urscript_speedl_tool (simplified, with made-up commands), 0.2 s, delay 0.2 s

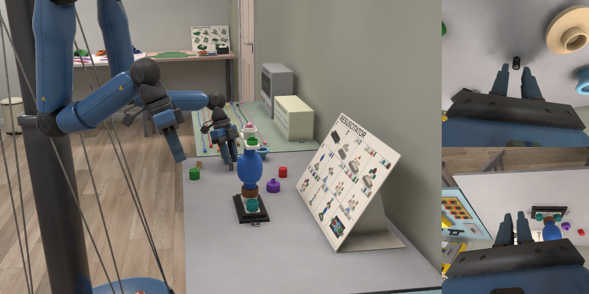R -117 391 1064, 32 94 -11, -18 17 97, 12. L 21 582 1525, 23 94 -25, 74 0 68, 27. Base. Camera 623, -1 33 94, 100 3 0

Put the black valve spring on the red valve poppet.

right: speedl(in_tool([0.000, 0.000, 0.000, 0.00, 0.00, 0.00]), a=5)
right: rq_move(222)
left: speedl(in_tool([0.002, 0.002, 0.012, 0.00, 0.00, 0.00]), a=5)
left: rq_move(182)
set_base([0.000, 0.000, 0.00])
